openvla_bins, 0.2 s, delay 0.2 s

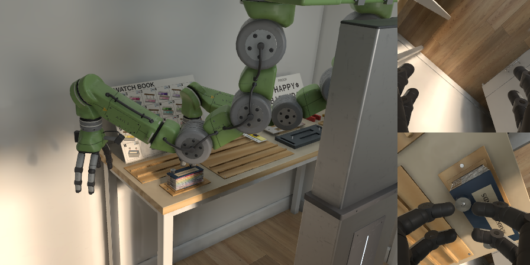R -43 111 1408, -11 92 38, 15 39 -91, 18, tips 19 -17 131, 18 17 130, -18 17 131, -18 -17 130. L -297 124 1136, -4 92 39, -15 38 -91, 126, tips 18 72 147, 18 -72 147, -18 -71 147, -18 71 147. Base. Camera 711, 4 -92 -39

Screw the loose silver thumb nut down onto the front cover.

132 130 124 132 56 97 37 128 128 128 128 128 128 128 128 128 128 128 128 128 128 128 128 128 128 255 128 128 128 128 128 128 128 128 128 128 128 128 128 128 128
